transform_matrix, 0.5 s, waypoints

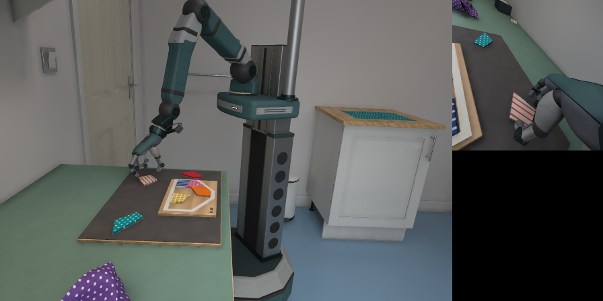R 537 191 37, -7 18 -98, 100 8 -5, 38, tips 15 10 115, 15 83 116, 6 44 74. Base. Camera 789 1168 434, -47 -83 -29, -88 48 5
matrix: -0.068 0.995 -0.066 0.537 0.981 0.079 0.177 0.191 0.181 -0.053 -0.982 0.037; gripper: 0.038; thumb: 0.015 0.010 0.115; index: 0.015 0.083 0.116; middle: 0.006 0.044 0.074
base: 0.000 0.000 0.000

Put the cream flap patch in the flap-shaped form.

matrix: -0.066 0.996 -0.060 0.538 0.981 0.076 0.178 0.190 0.182 -0.047 -0.982 0.015; thumb: 0.014 0.010 0.115; middle: 0.006 0.044 0.073
